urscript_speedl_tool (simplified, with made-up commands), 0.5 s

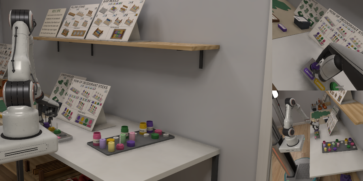R -538 569 1934, -7 99 8, 50 -4 86, 20, tips 21 38 176, 21 94 178, 9 64 89, -15 61 79, -31 59 72. Base. Camera 626, 0 19 98, 100 -1 0

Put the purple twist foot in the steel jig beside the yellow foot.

speedl(in_tool([0.007, 0.002, 0.008, 0.00, -0.32, -0.02]), a=5)
rq_move(246)
set_thumb([0.000, 0.000, 0.000])
set_index([0.000, 0.000, 0.000])
set_middle([0.000, 0.000, 0.000])
set_ring([0.000, 0.000, 0.000])
set_little([0.000, 0.000, 0.000])
set_base([0.000, 0.000, 0.000])
